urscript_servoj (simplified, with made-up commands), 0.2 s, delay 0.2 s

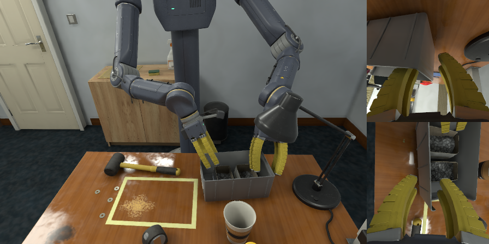R joints 36 13 -45 77 58 -77 159, 690 -29 70, 38 36 -85, 92 -24 31, 46. L joints 48 22 -64 66 57 -52 46, 771 121 68, 53 -28 -80, 23 95 -18, 46. Camera 1231 -183 585, -84 10 -54, 15 99 -6
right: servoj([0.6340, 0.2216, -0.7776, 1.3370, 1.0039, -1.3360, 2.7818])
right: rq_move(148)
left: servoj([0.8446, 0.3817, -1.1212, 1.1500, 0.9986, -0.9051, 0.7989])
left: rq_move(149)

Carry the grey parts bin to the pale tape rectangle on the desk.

right: servoj([0.6336, 0.2175, -0.7780, 1.3292, 0.9985, -1.3287, 2.7780])
right: rq_move(150)
left: servoj([0.8439, 0.3763, -1.1211, 1.1378, 0.9941, -0.8961, 0.7932])
left: rq_move(151)
